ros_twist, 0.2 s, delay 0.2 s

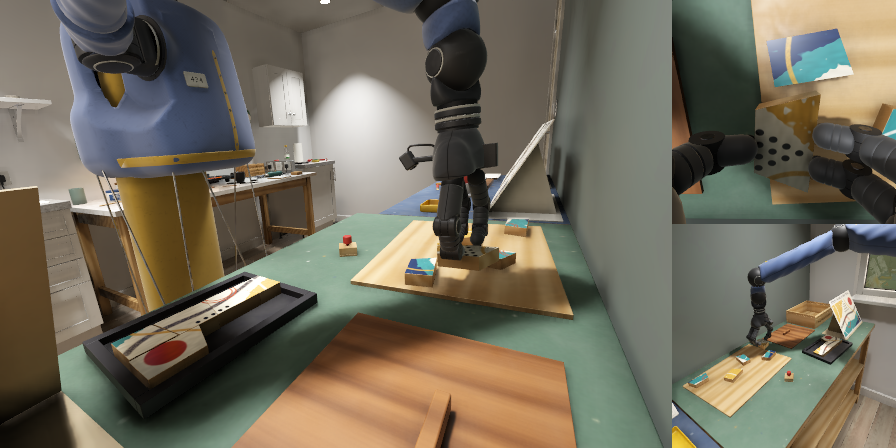R 904 -290 75, 6 -1 -100, 17 99 0, 42, tips 0 -33 159, 15 32 160, -15 31 160. Camera 930 -767 242, -43 87 -25, 90 42 -7

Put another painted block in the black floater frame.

twist: {linear: {x: -0.137, y: -0.100, z: 0.044}, angular: {x: 0.08, y: -0.80, z: -0.73}}
gripper: {position: 0.027}
thumb: {thumb_x: 0.000, thumb_y: 0.000, thumb_z: 0.000}
index: {index_x: 0.000, index_y: 0.000, index_z: 0.000}
middle: {middle_x: 0.000, middle_y: 0.000, middle_z: 0.000}
